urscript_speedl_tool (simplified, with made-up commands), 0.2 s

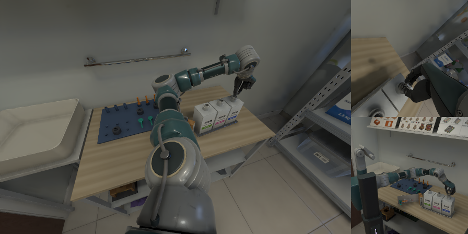R 329 355 541, -1 100 -1, 74 1 68, 11, tips 14 33 124, 24 59 125, 7 60 125, -10 43 56, -22 42 51. Base. Head -84 45. Camera 566, 0 71 70, 100 0 0

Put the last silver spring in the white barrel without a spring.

speedl(in_tool([0.003, 0.003, 0.027, 0.00, 0.00, 0.00]), a=5)
rq_move(255)
set_thumb([0.000, 0.000, 0.000])
set_index([0.000, 0.000, 0.000])
set_middle([0.000, 0.000, 0.000])
set_ring([0.000, 0.000, 0.000])
set_little([0.000, 0.000, 0.000])
set_base([0.000, 0.000, 0.00])
set_head([0.00, 0.00])
